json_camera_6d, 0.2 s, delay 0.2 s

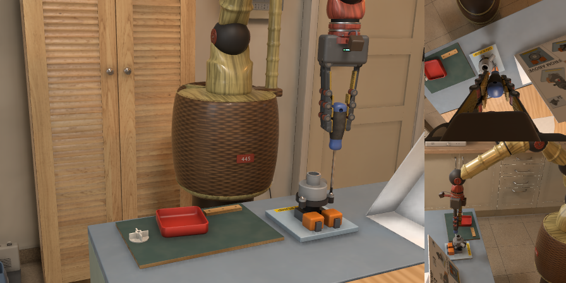R 266 -44 991, -2 97 24, 100 0 7, 30. Base. Camera 445, 2 -97 -26
{"arm": {"position": [0.266, -0.044, 0.991], "rotation": [-0.072, -0.237, 0.969, 0.997, -0.003, 0.074], "gripper": 0.030}, "base": [0.000, 0.000, 0.000]}

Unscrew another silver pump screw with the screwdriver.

{"arm": {"position": [0.267, -0.050, 0.990], "rotation": [0.024, -0.238, 0.971, 1.000, 0.023, -0.019], "gripper": 0.021}, "base": [0.000, 0.000, 0.000]}
